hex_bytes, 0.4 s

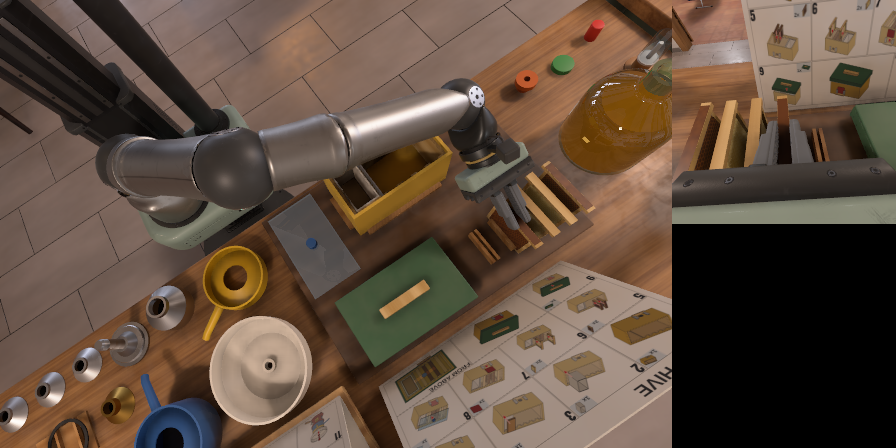R 207 662 188, 45 55 -70, -84 0 -54, 13. Base. Camera 768, -16 95 28, 99 16 0

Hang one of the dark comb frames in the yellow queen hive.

8967FF79D800800800FFF800800800
